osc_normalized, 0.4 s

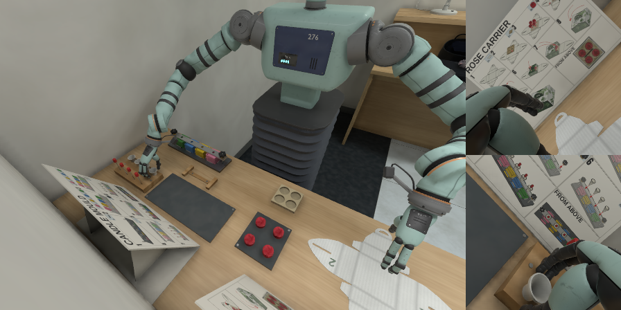R 511 -387 841, -1 0 -100, 100 -4 -1, 40, tips 13 14 104, 20 66 105, 6 66 105. L 450 400 982, 0 0 -100, -100 0 0, 81, tips 13 10 103, 18 -89 104, 3 -89 105. Base. Camera 813 236 1467, -60 -43 -67, -56 83 -3

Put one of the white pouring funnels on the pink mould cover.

[0.003, 0.001, -0.009, 0.000, 0.000, 0.000, 0.35, -0.001, 0.059, 0.000, 0.000, -0.058, 0.000, 0.000, -0.058, -0.001, 0.000, 0.000, 0.000, 0.000, 0.000, 0.000, -1.00, 0.000, 0.000, 0.000, 0.000, 0.000, 0.000, 0.000, 0.000, 0.000, 0.000, 0.000, 0.000]
